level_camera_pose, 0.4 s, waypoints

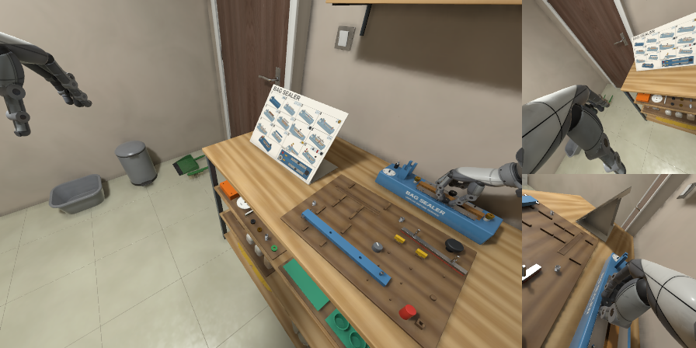R 602 488 453, -2 100 3, -51 -3 86, 15, tips 16 34 133, 25 64 135, 6 66 135, -11 47 60. L -373 155 357, 0 100 0, -6 0 -100, 104, tips 9 10 133, 25 -112 135, 6 -113 135, -11 -113 131. Base. Camera 569, 0 65 76, 100 0 0
R651622363498600503449497586015t500500500i500500500m500500500r500500500 L407539339500600500494500400104t500500500i500500500m500500500r500500500 B500500500

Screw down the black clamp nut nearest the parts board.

R650622364497600502414496551026t499495501i500507500m500505500r500496508 L407539340
